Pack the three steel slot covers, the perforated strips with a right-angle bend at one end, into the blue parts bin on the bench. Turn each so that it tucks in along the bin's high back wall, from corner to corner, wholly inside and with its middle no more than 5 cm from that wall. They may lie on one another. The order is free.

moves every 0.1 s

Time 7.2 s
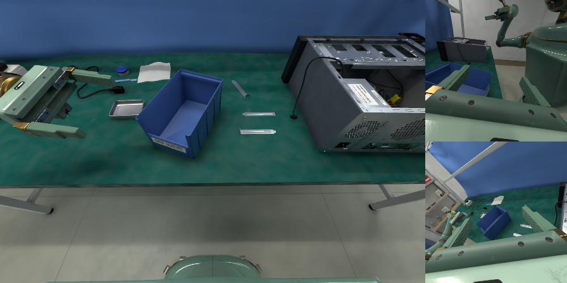C556 R553508305439530573579527555110e622554272 L451548303599508488487510401110e377576248

R500499499 L500499499
R500500499
R498501501500498499500
R494502502499496497500 L500500500
R490504504499494495500
R487505505499492493500
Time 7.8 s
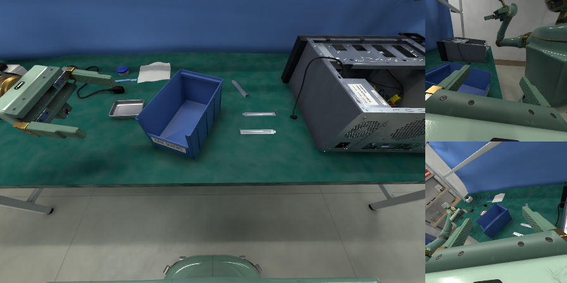C556 R551509306436533569577524559110e621553273 L451548303599508488487510401110e377576249

R484507507499489491500
R480510508498487490500e497492507
R477513509498485489500e497491507
R476515510498484489500e494490509
R474518511498483488500e494489510
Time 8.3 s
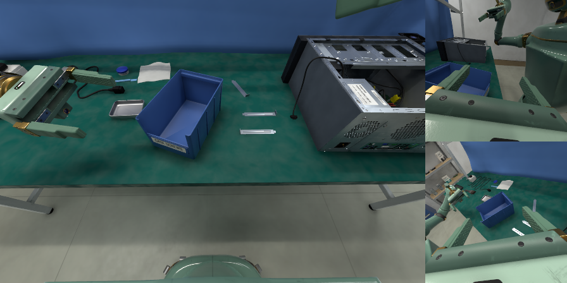C556 R540516311429549550563513577110e619549278 L451548303599508488487510401110e377576249

R473522512498481488500e492488511
R474525512497481488500e492487511
R475528513497481488500e492485510
R477531514498482489500e492485509
R481534515498483490500e493485508
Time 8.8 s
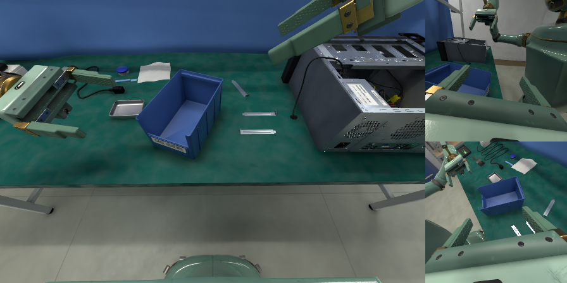C556 R525531318429568521534506594110e614541284 L451548303599508488487510401110e377576249

R485537517497484491500e493484507
R490538519498486491500e493483506
R496538519499488492500e494482505
R501539521499490492500e495483504
R507539523500492492500e494483504
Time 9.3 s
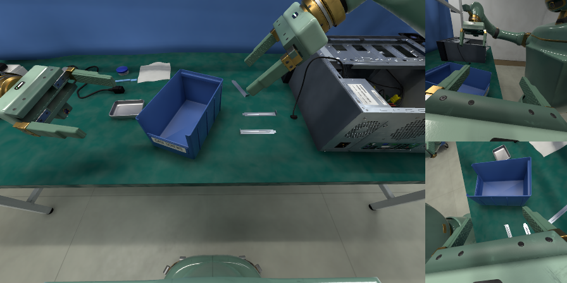C556 R521553329439579500509507599110e610531287 L451548303599508488487510401110e377576248

R513536522501494493500e495484502
R518532522501495493500e496485501
R522529521502497493500e496485501
R524527521502498494500e497487500
R525521519503499494500e497488500
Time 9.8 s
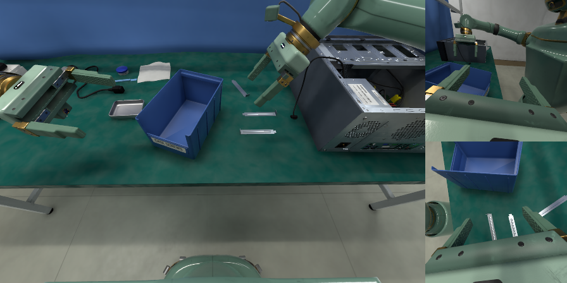C556 R531571340450586496500505600110e608524288 L451548303599507488487510401110e377576248

R524517516503499494500e498489499
R522514514503499495500e498490499
R518510512503500496500e499491498
R514506508502500497500e499494499
R510504504501500498500e499496500
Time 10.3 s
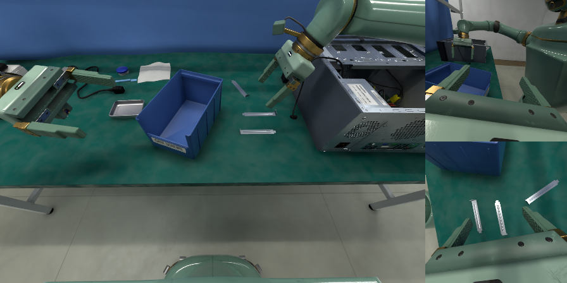C556 R543578348457590499499501600110e606519288 L451548303599508488487510401110e377576249

Re500499500
R501499500
hold
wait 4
R500499499
hold
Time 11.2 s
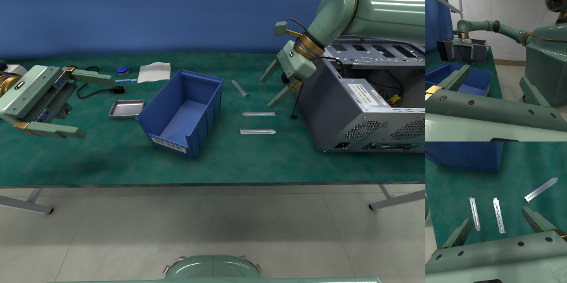C556 R544578348458591499499500600110e607519288 L451548303599508488487510401110e377576249

R500498499
hold
hold
R497509499500500500477
R493518499500500500460
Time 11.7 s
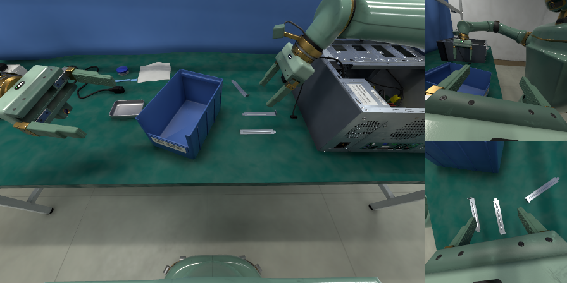C556 R543581348458591499499500600075e606519288 L451548303599508488487510401110e377576249

R490524499500500500465
R489526499500501500472
R487526499
R487525499
R489522499
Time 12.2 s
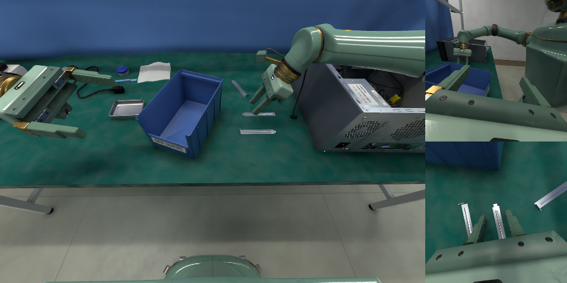C556 R536595347458591499500501600042e603526292 L451548303599508488487510401110e377576248

R493519499
R497514500
R499510500501500500497
R499505500
hold
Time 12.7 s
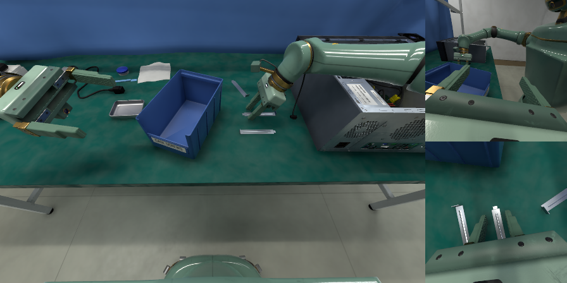C556 R535601348458591500500500600039e602530293 L451548303599508488487510401110e377576249

hold
hold
R500503500
hold
hold
R500503500500500500461
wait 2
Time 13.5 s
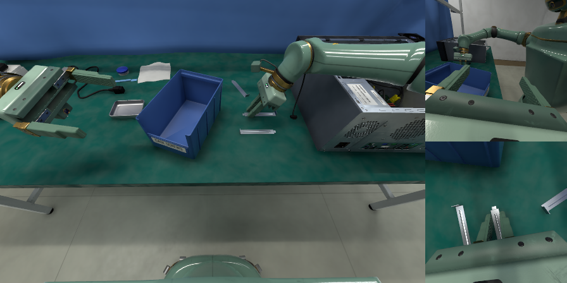C556 R535601347458591500500500600017e602530293 L451548303599508488487510401110e377576249

R499503501
R499494501
R498480500501501499500
R493463499504502499500
R487454498506503499500e500471495
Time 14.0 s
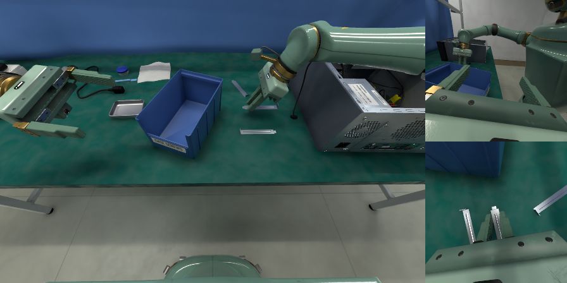C556 R532590348459591504502496600017e602525292 L451548303599508488487510401110e377576249

R483453499507505499500
R479454499508507498500
R474457498510507498500
R468461498511507498500
R462469498511508498500
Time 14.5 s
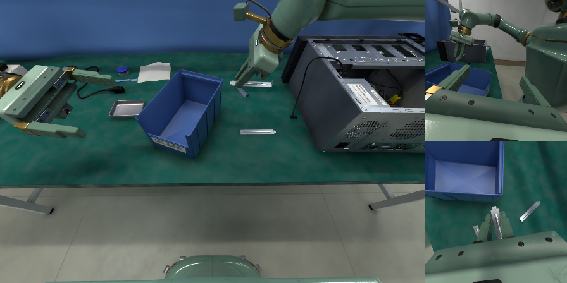C556 R518567348464590526514478597017e598509291 L451548303599507488487510401110e377576249

R457477497511508498500
R453485496511508499500
R451492496510508499500
R451496496510508499500
R451497496510507498500
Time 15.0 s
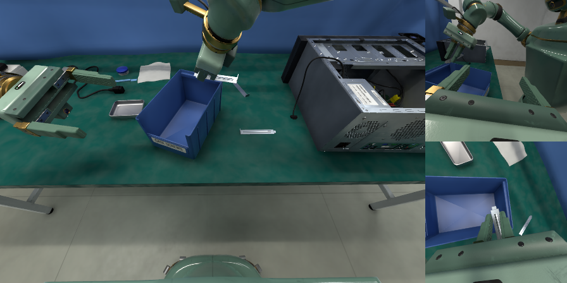C556 R492561346472584547527460587017e576499294 L451548303599508488487510401110e377576249

R454498496510506498500e449488499
R460499496508506499500
R473499497506504500500
R488499498503502500500
hold
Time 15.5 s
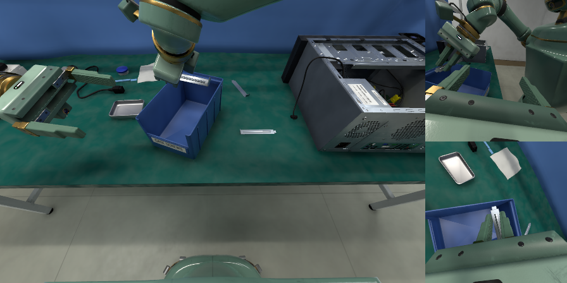C556 R477560345478578558532450580017e556495293 L451548303599508488487510401110e377576249

hold
hold
hold
R502513505
R503528510
R504539513500501501500
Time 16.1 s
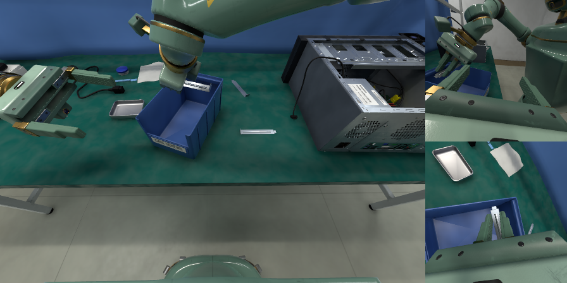C556 R478569348478579558532450580017e556499295 L451548303599508488487510401110e377576248

R505544514
R505545515
R504543515
R504535512
R504527509
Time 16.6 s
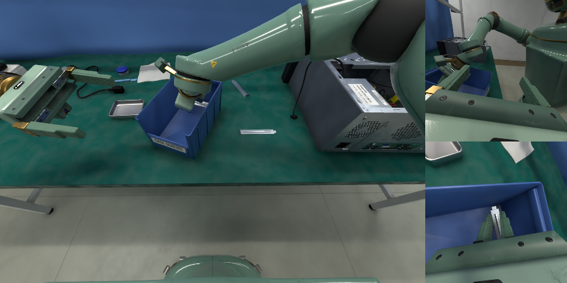C556 R480591355478579558533451580017e554514301 L451548303599508488487510401110e377576248

R503519507
R503513505501501500510
R502507502500501500509
hold
R500499500
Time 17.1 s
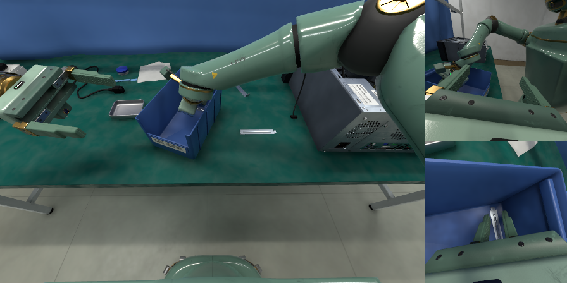C556 R481596357478579558534451580026e554519303 L451548303599508488487510401110e377576249

hold
hold
hold
R498485493
R496470487e500476494
R494458484e500469491
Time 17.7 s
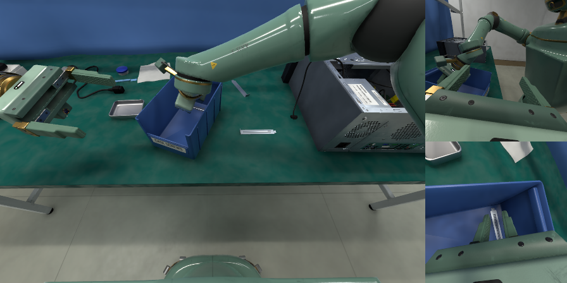C556 R480588354478578558534450580026e554514301 L451548303599507488487510401110e377576249

R494453484e503468489
R495451484500499500500e505469489
R499452483499499500503e509470487
R512459482496497501500e523475489
R527467483493495501500
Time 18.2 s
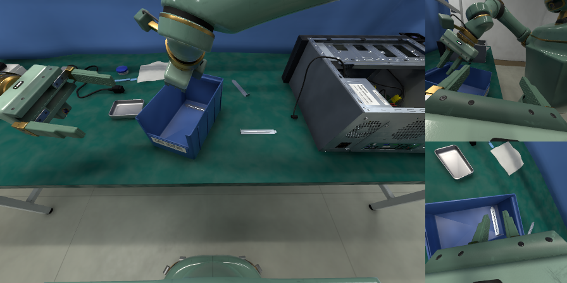C556 R482563345475580555532453583029e560498295 L451548303599507488487510401110e378576248

R540480483491493502500
R546495485489492502506
R549505487488491501500
R550509486488491501503
R549512486488491502500
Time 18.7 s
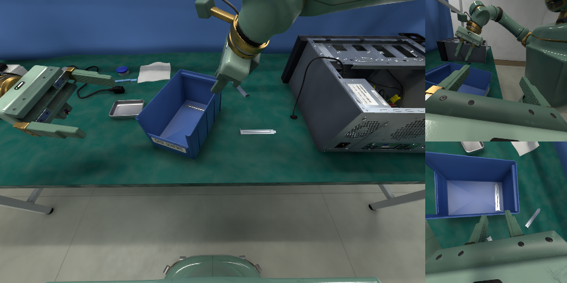C556 R507563337466588533519472594038e588500291 L451548303599507488487510401110e377576248

R548516487488492502503
R547521487488492502500
R545525487488491502503e535520486
R543527488489491501500e529519486
R539529489490492501500
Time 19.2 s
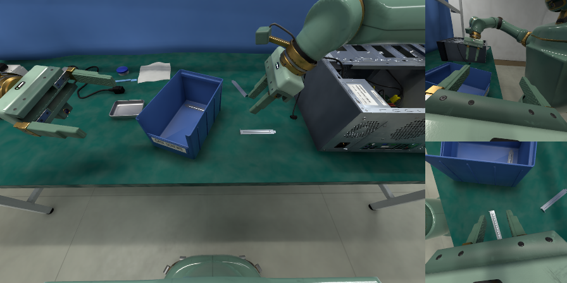C556 R531576330459591509505493600044e610512283 L451548303599508488487510401110e377576249

R526534491491494501500
R511538494494496501500
R496537497497498500500
R487532498
R487526499
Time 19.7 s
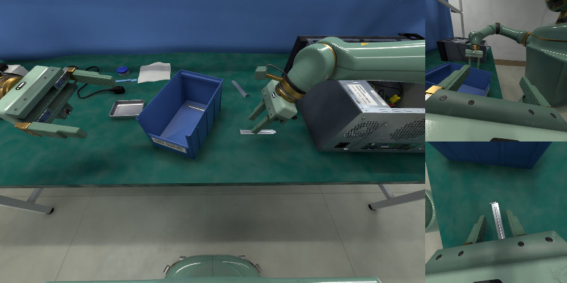C556 R532595328458591499499501600044e611522285 L451548303599508488487510401110e377576249

R490522500
R495517500
R498512499
hold
R500504499
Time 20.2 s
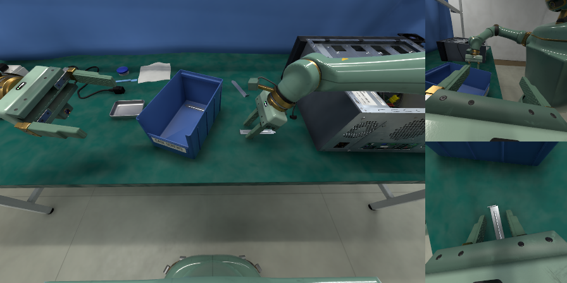C556 R530601328458591499499500600044e609526288 L451548303599508488487510401110e377576249

hold
hold
R500504499500501500460
R500504499500501500460
R500504499500500499461
hold
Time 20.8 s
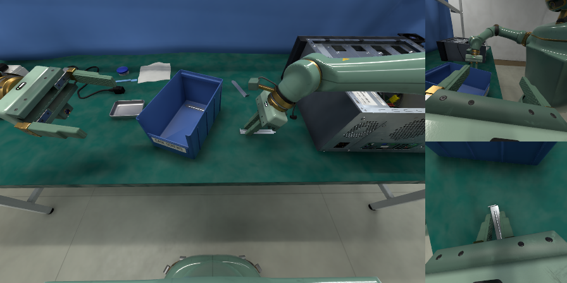C556 R530601328458591500500500600017e609526288 L451548303599508488487510401110e377576249

R499501500500500500500
R498489500
R496473500501500500500
R492459501502501500500e498477497
R487454503503502499500e493474499
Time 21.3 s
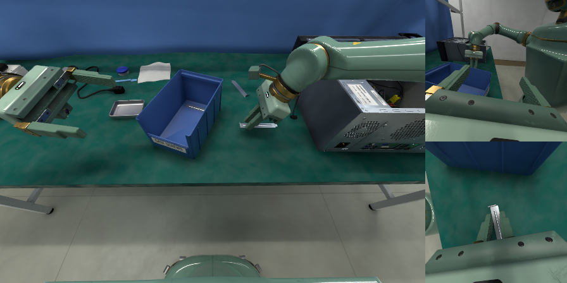C556 R528590328458591501501499600017e609520287 L451548303599508488487510401110e377576249

R482454504504503499500e489473500
R479455505505503499500
R474458507506504499500
R468464509508506499500
R462472512510507498500
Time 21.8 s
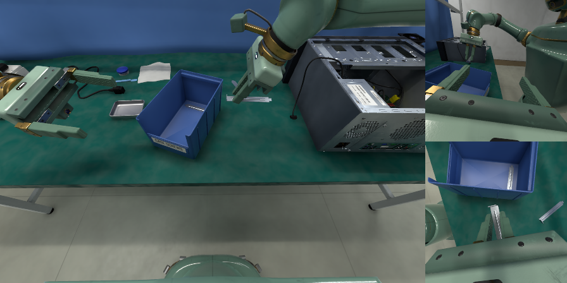C556 R515568333461591514508488599017e599507289 L451548303599507488487510401110e377576249

R458479513512508498500
R455486514513509498500
R453492514514510498500
R453496515515510498500
R454498515515510498500e443488502
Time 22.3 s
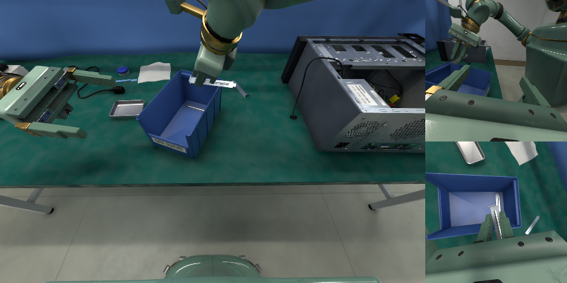C556 R493561340469587538522467592017e574497293 L451548303599508488487510401110e377576249

R459498513513509498500e446490498
R467499510511507499500
R482498505
R495500502502501500500
hold
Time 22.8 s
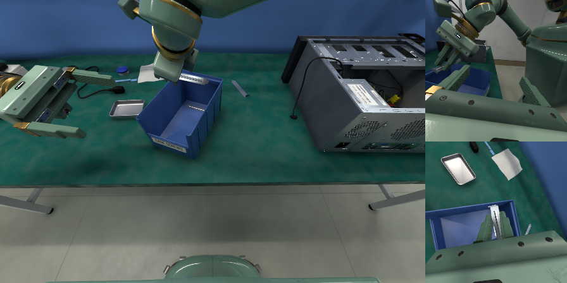C556 R476560346477579557531451581017e555494293 L451548303599508488487510401110e377576249

hold
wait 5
R501500500
hold
hold
hold
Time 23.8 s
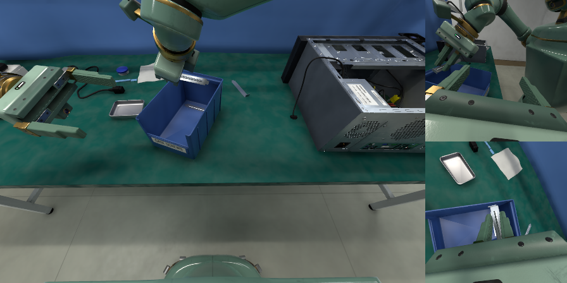C556 R477560346477579556531451581017e555494293 L451548303599508488487510401110e377576249

R502513504
R505528509
R506538512
R507542514501500499500
R506544514501499499500
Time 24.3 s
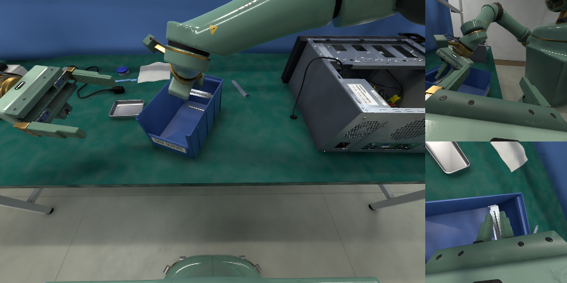C556 R480578352477579557530451581017e555503298 L451548303599508488487510401110e377576249

R506543513
R506536511
R505527509
R503518507
R502513505501500500510
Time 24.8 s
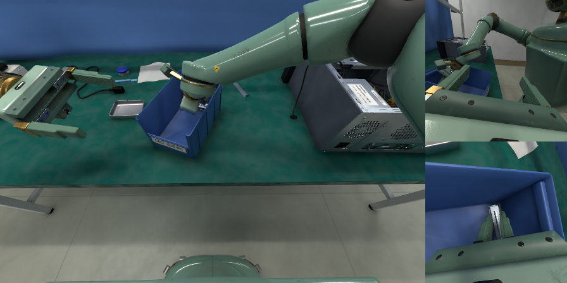C556 R482595357477579557530450582017e554516302 L451548303599508488487510401110e377576248

R502507502500500500509
hold
hold
hold
hold
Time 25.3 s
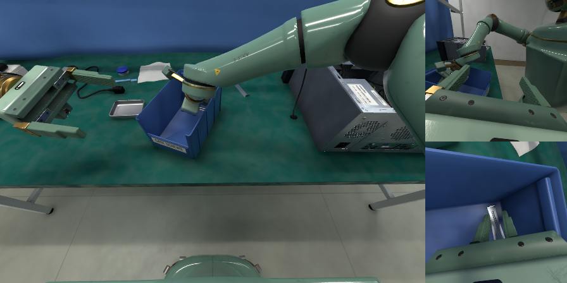C556 R482596357477579556530451582026e554517302 L451548303599508488487510401110e377576249

R497485494
R495470487e498475493
R494459483e500468490
R494454483
R495450485
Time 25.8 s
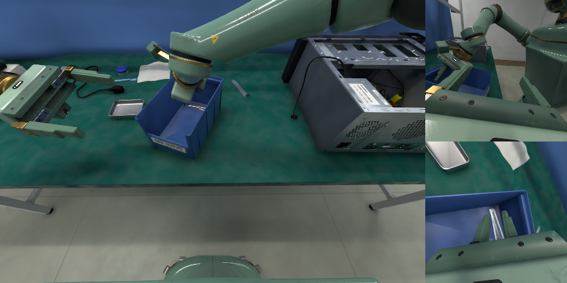C556 R480576350477579557530450581026e555504298 L451547303599507488487510401110e377576248

R497449486499501500503
R506451494498504502500
R516457504496508504500
R526471515494511506500
R532485523493514507504
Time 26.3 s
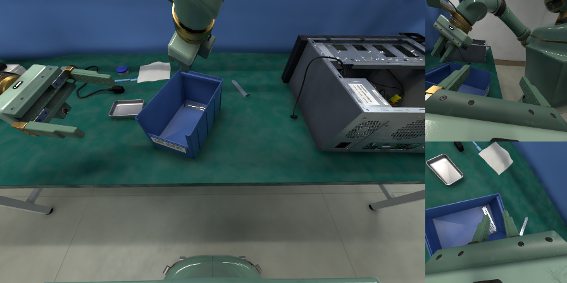C556 R487555353479581554544458579033e562494293 L451547303599507488487510401110e377576249

R535500526493515507500
R535509526493515507503
R536514526493515507500
R535517525493515507503
R535520525493515507500
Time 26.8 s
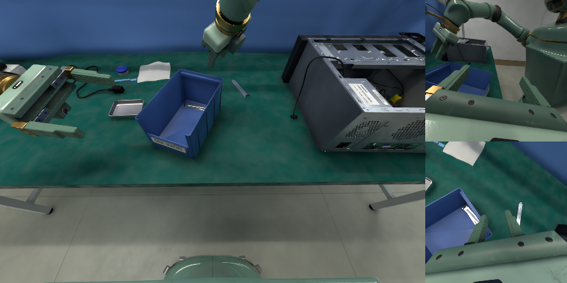C556 R507562367483586548570476567039e573502296 L451547303599508488487510401110e377576248

R535522525493515507500
R534522526493515507500
R534522526493515507505
R533524525494514506500
R530526525495513506500
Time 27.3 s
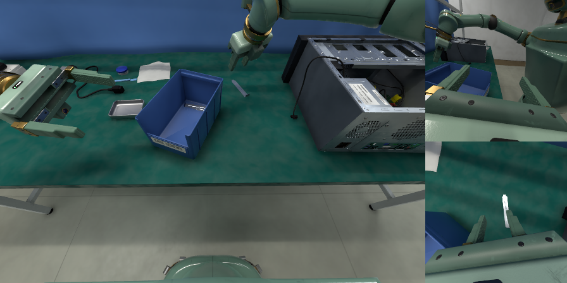C556 R525576381484590541588494547044e577514300 L451547303599508488487510401110e377576248

R521529524496510505500
R511532522497507503500
R501533519
R495531517
R494526514
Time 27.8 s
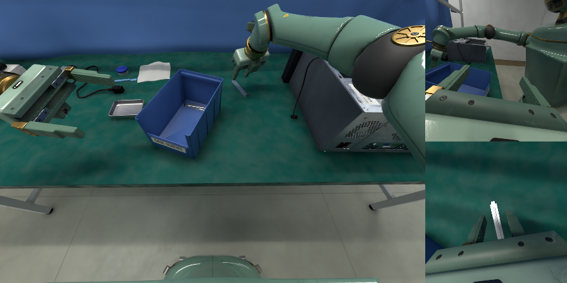C556 R529593391484591538592500539044e568530304 L451547303599508488487510401110e377576248

R495522510501500500500
R496516505
R498511502
R499505500
hold
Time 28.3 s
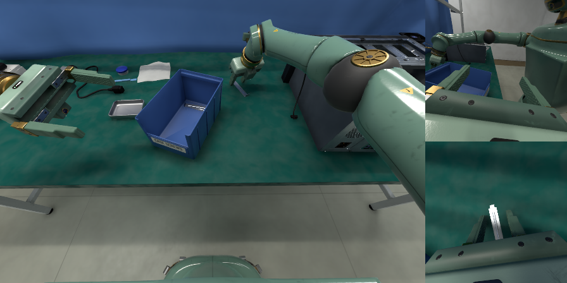C556 R528600393484591539592500539044e561538305 L451547303599508488487510401110e377576248

hold
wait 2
R498500499500500500490
R497500499500500500460
R497500499500500500466
hold
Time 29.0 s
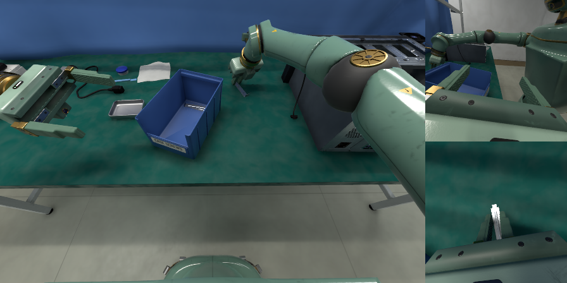C556 R527600393484591539592499539017e560538305 L451547303599507488487510401110e377576249

R499500499
R499497499
R497485497501499500500
R496470495502497499500
R490463488503492496500
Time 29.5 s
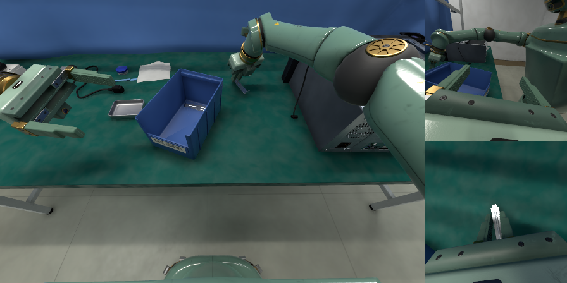C556 R526594392484590540591498541017e564532304 L451547303599507488487510401110e377576248

R483464482505488494500
R479467479507486493500e513465494
R479470478507486493500
R479471478507485493500
R477472478507485493500
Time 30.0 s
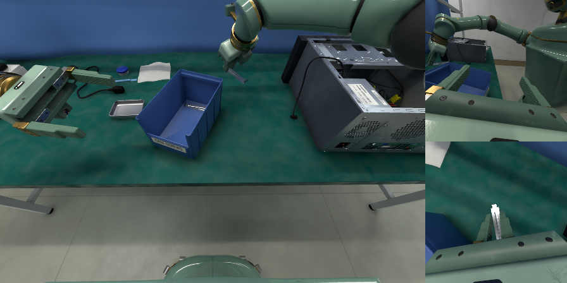C556 R515577382484587547577481561017e570515302 L451548303599507488487510401110e377576249

R476473477507485493500
R474474474507485493500
R471476471507486493500
R468479469507486493500
R465484466506487493500
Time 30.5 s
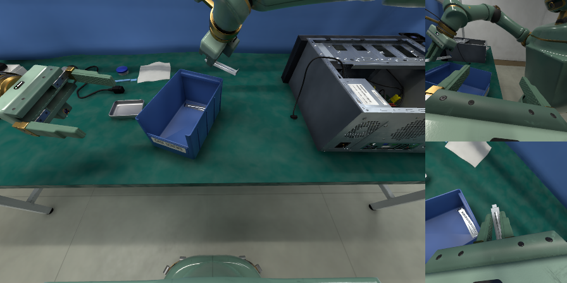C556 R500563368481582554553462576017e568502297 L451548303599507488487510401110e377576249

R464488464505488494500
R463492464505489495500
R464496464504491496500
R468499468503493496500
R474500474503494497500
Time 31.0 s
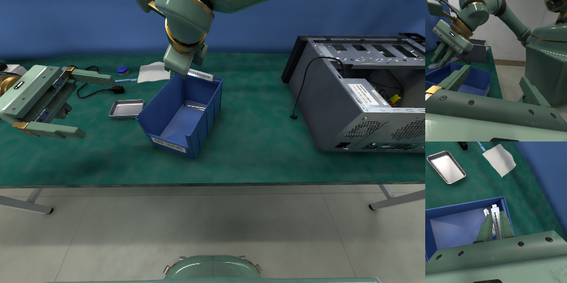C556 R480560350479579557535451580017e557494293 L451548303599507488487510401110e377576249

R485499485
hold
R500500499
hold
hold
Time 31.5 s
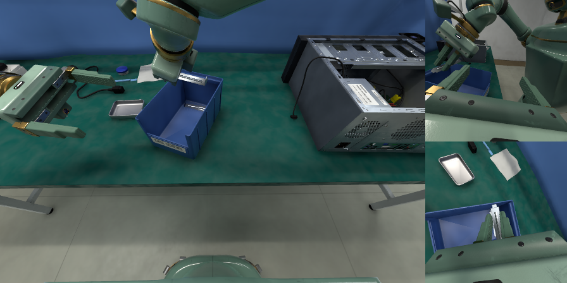C556 R476560346478578558532450580017e554494292 L451548303599507488487510401110e377576248

hold
R502513504
R504528509
R505539512500499499500
R505544513
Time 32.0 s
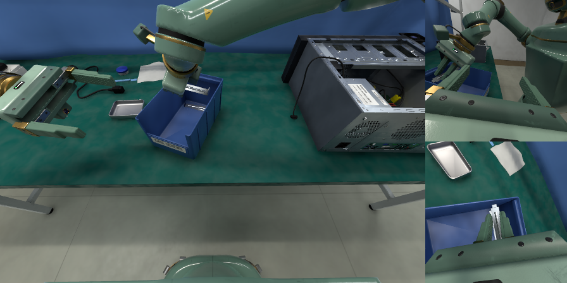C556 R478573350478579558531450581017e554500296 L451548303599508488487510401110e377576248

R505546513e496526511
R506544513500500500500e495526510
R505536511
R504528510
R503518507
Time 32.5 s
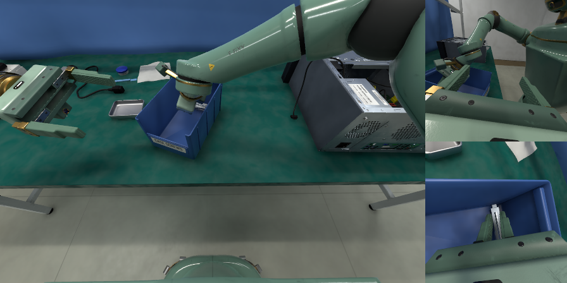C556 R480593356478579557530450581017e552513301 L451548303599508488487510401110e377576248

R503512505500499500510
R502507503500499500509
hold
hold
hold
hold
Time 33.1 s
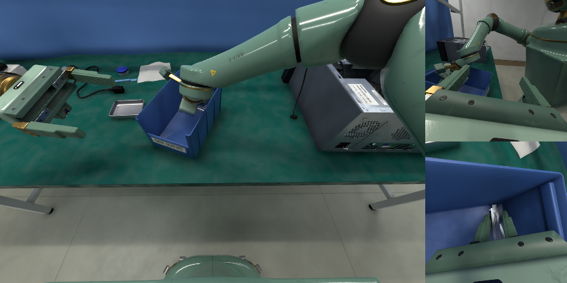C556 R481596357477579557529450581026e552516302 L451548303599508488487510401110e377576248

R498486494
R496471488
R495461484
R494457484500500500504
R494454485
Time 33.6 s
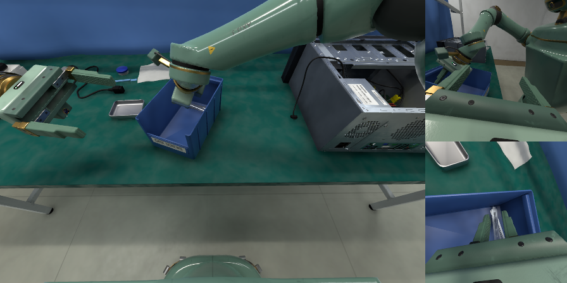C556 R479581352477579557530450581030e553506298 L451548303599507488487510401110e377576249

R494453485499500500516
R495453485e501471485
R495454486500500500514
R495458487
R496467490
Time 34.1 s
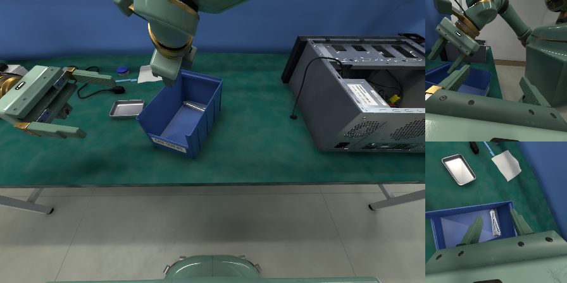C556 R476556345477579557530450581060e554492291 L451548303599507488487510401110e377576249

R498481494
hold
hold
hold
hold
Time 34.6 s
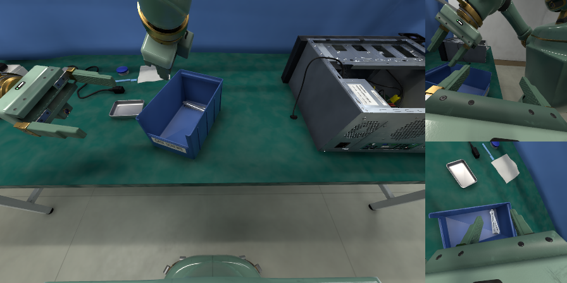C556 R475552343477579557530450581060e554489289 L451548303599507488487510401110e377576249

hold
hold
hold
hold
